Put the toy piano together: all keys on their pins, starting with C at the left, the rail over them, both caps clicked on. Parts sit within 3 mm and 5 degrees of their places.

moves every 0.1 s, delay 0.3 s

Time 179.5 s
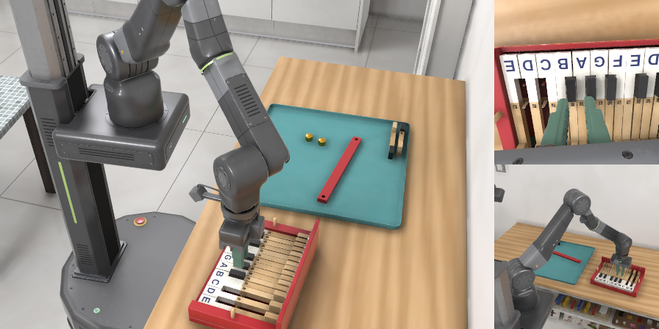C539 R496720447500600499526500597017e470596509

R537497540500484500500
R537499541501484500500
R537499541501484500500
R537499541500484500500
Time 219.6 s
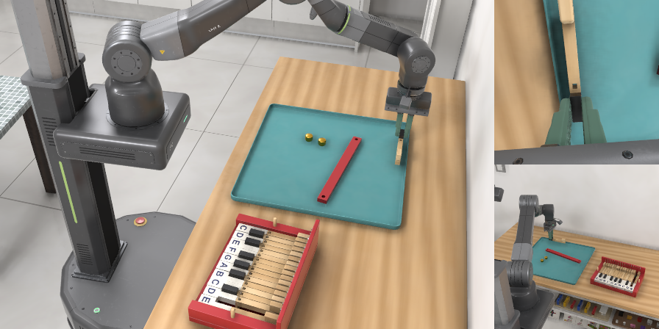C539 R601731567500600499404500527011e521627577

R472472467501488501500
R468483461501488500500
R466492459500488500500
R465497459499488500500
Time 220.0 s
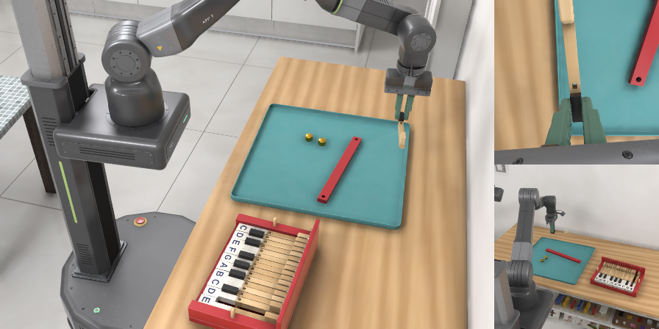C539 R594715558500600500401500513011e513612572

R465499459499487500500
R465499458500487501500
R465499458500488501500
R465499459500488500500
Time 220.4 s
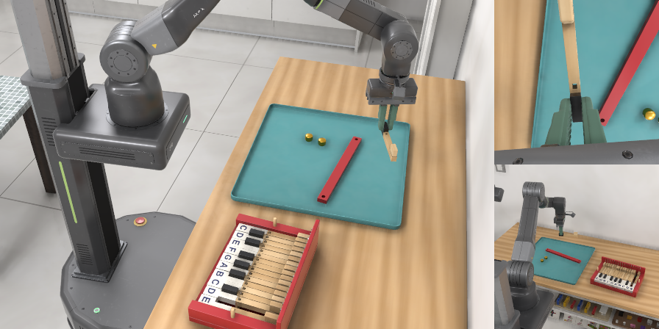C539 R579713539501600500400501493011e505602562

R465499459500488500500
R465499459499488500500
R465500459499488500500
R465500459500488500500
